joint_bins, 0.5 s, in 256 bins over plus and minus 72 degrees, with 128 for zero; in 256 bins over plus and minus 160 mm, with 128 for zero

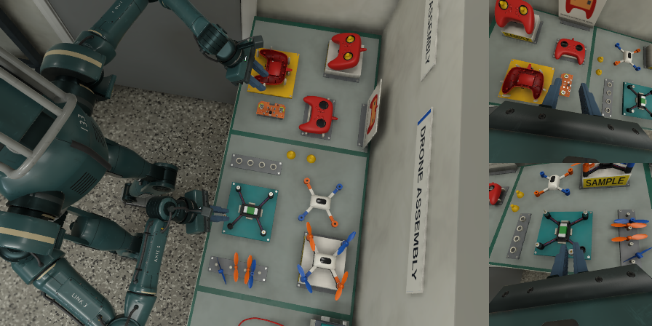R joints 74 34 -86 125 33 -82 -103, 468 -48 82, 67 18 -72, 26 -96 0, 11. L joints 89 74 -76 117 -111 73 45, 511 330 192, 62 -1 -78, -1 -100 0, 35. Torso joints 319. Base. Camera 576 -263 1253, -6 31 -95, 98 18 -1

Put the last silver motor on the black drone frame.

124 138 125 136 122 131 129 21 128 128 128 128 128 128 128 81 128 128 128 128
